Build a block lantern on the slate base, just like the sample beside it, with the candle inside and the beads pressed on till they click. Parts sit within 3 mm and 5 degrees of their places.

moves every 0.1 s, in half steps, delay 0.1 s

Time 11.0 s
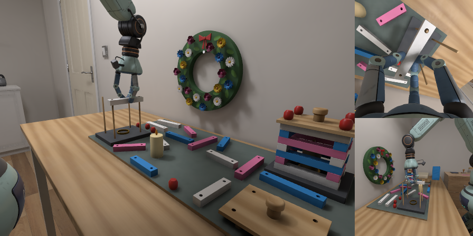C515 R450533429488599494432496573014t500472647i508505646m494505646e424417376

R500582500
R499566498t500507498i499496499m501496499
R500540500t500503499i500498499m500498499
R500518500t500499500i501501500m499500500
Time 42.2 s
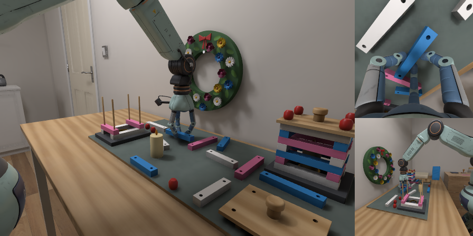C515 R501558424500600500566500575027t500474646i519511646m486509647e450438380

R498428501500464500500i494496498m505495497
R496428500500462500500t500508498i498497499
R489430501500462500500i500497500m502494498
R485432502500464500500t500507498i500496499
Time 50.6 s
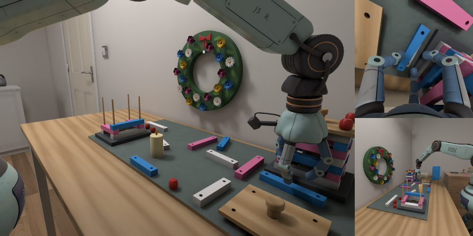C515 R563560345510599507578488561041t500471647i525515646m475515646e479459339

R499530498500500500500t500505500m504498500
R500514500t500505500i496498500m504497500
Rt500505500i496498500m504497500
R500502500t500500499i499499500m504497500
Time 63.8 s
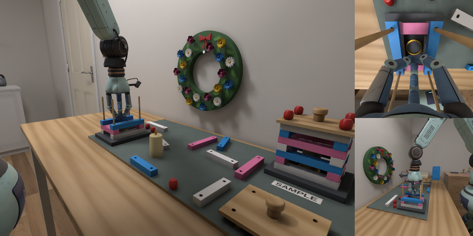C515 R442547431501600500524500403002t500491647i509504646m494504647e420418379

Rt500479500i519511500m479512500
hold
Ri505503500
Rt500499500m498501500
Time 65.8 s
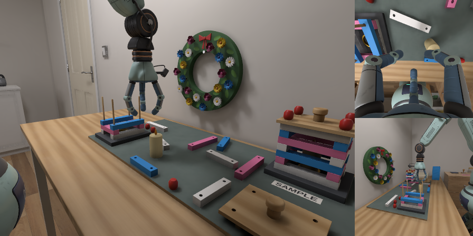C515 R474537397499600501524501403052t500466647i529517647m471517647e428411360

R545542450
R531528465
R516514484
hold
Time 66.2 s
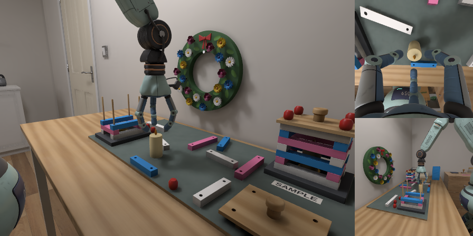C515 R481543389500600500524501403052t500466647i529517647m471517647e434414360

hold
hold
hold
R496522500500498500500
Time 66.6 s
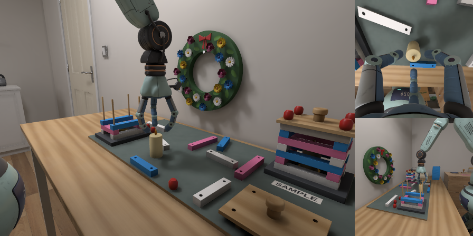C515 R481543389500600500524500403052t500466647i529517647m471517647e434414360

R493544499t500505500i496497500m505497500
R495544498
R497528499t500505500i496497500m505497500
R498514501t500505500i496498500m505497500
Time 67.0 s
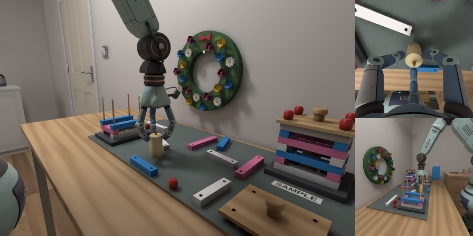C515 R480551388500600500525500403042t500471647i526515647m475514647e438417363

Rt500505500i496498500m505497500
Rt500505500i495498500m505497500
Rt500501500i499500500m501500500
Rt500506497i491495496m509495496
Rt500512495i484490492m516491492
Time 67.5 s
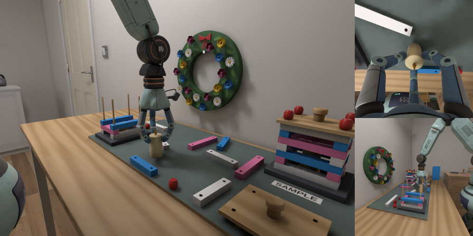C515 R480552389500600500525500403036t500474647i524514647m478512647e438418363

Rt500517493i479487489m521488488
Rt500514495i483490492m518490491
R502494499t500511496i486492494m514492494
R500472500
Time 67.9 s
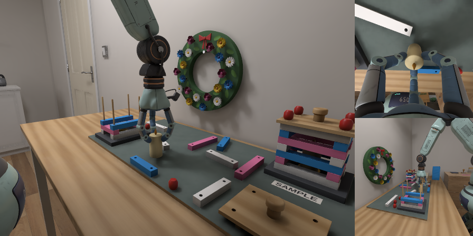C515 R480552389500600500525500403034t500475646i523513646m480512646e438417363

R498446501
R490424510
R480412522t500512495i485491493m515491493
R465418540t500514494i483490492m517490491
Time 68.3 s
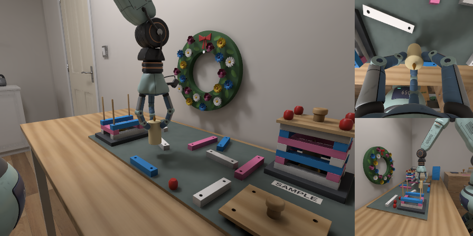C515 R478537391500600500525500403034t500475646i523513646m479512646e429410358

R451434557t500515494i481489491m519489490
R442458569t500516493i480488490m520488489
R437476576
R435486580
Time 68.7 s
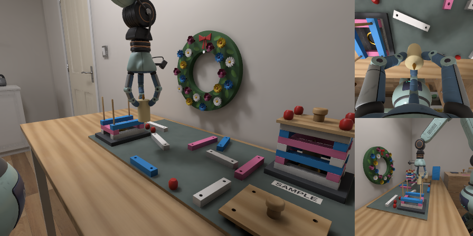C515 R466526405500600500525500403034t500475646i523513646m480512646e420407358

R434490578
R432492579
R431496577
R436512574t500513495i483490492m516490492
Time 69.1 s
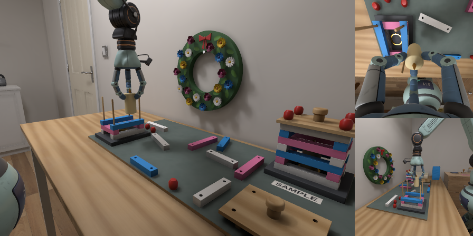C515 R451524422501600500525499403034t500475646i523513646m480512646e417408364

R445532565t500511495i485491493m514491493
R466562542t500513495i483490492m517490492
R485580518t500515494i481488491m519489491
R497570504t500516493i480488490m519489490
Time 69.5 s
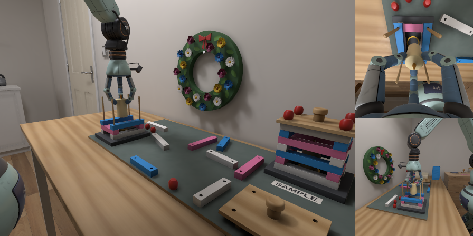C515 R443536432500600499525499403034t500475646i523513646m480512646e418414374

R500550500
R499526498
Rt500511496i486492494m513492494
hold
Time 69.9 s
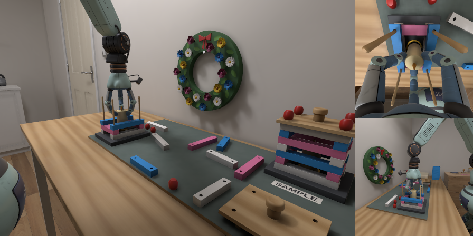C515 R443543432500600500525500403034t500475646i523513646m480512646e420417378

hold
hold
R502508499503502501500
R502518499
R500520500
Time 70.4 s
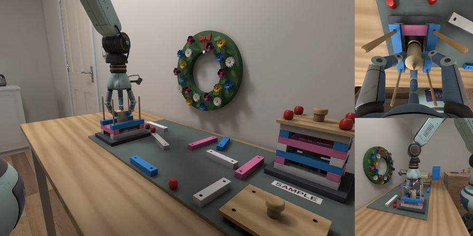C515 R443544432500600501524501403034t500475646i523513646m480512646e421417379

R501516502t500509497i489493496m510494496
R500512500t500503499i496498499m504498499
R500508500t500499500i501501500m499500500
Rt500497500i503502500m497501500
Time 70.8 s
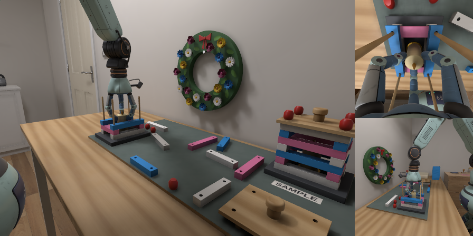C515 R443548432500600501524501403036t500474647i524513647m479512647e421419380

Rt500495500i504502500m496502500
Rt500493500i506503500m493504500
Rt500492500i506504500
Rt500492500i506504500
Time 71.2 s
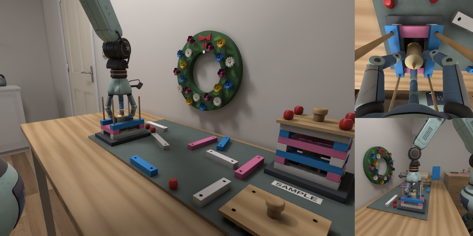C515 R443548432500600501524501403044t500471646i527515646m473515647e421419380

Rt500493501i506504501m499501500
R500498500i505504501
R502472499i505504501
R501442497t500502500
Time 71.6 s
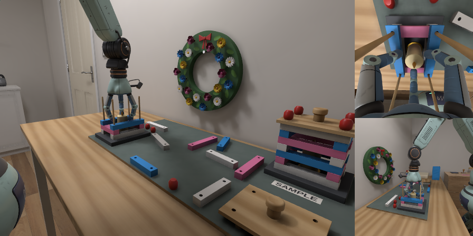C515 R443547432500600501524501403054t500463647i531518646m471516647e421418379

R503414494500496500500t500504500i498499500
R509402488500492500500i496497500
R529414466500490500500
R548438441498490501500t500502500i496498500m502499500
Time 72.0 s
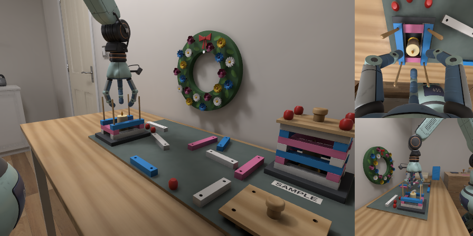C515 R445528430500600502528502404052t500466647i530518647m471516647e416409367

R559478426498490501500t500504499i496498499m506497498
R564510418499488498500t500501500i499500500m501499500
R566528417499488498500i499500500
R568530416497488499500
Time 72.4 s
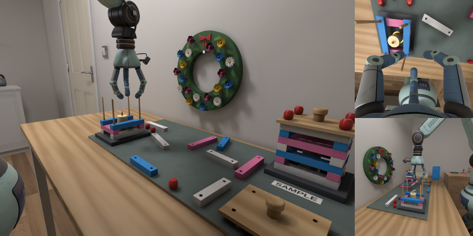C515 R458525413500600502536502407046t500469646i527516646m474515646e418407359

R566532417497490499500m499501500
R568534416499490498500
R567534415499488498500
R565532416497488499500
